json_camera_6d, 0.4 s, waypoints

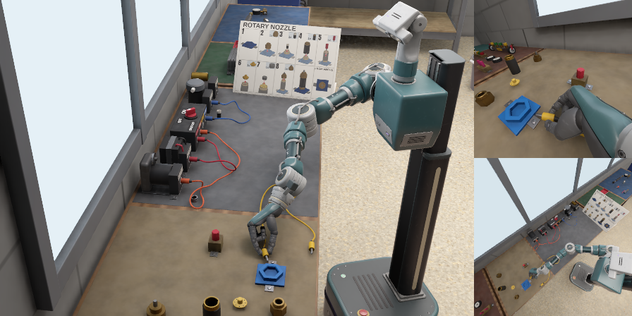R 79 265 1708, 10 97 -20, -99 8 -12, 3, tips 15 33 124, 16 60 125, 7 44 64, -10 41 57, -21 41 52. Base. Camera 1128, 0 -86 -52
{"arm": {"position": [0.079, 0.265, 1.708], "rotation": [0.104, -0.210, -0.972, -0.989, 0.079, -0.123], "gripper": 0.003, "thumb": [0.015, 0.033, 0.124], "index": [0.016, 0.060, 0.125], "middle": [0.007, 0.044, 0.064], "ring": [-0.010, 0.041, 0.057], "little": [-0.021, 0.041, 0.052]}, "base": [0.000, 0.000, 0.000]}

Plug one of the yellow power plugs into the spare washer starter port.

{"arm": {"position": [0.077, 0.185, 1.725], "rotation": [0.086, -0.207, -0.975, -0.993, 0.064, -0.101], "gripper": 0.000, "thumb": [0.018, 0.047, 0.120], "index": [0.018, 0.046, 0.120], "middle": [0.007, 0.045, 0.063], "ring": [-0.010, 0.043, 0.056], "little": [-0.021, 0.041, 0.052]}, "base": [0.000, 0.000, 0.000]}
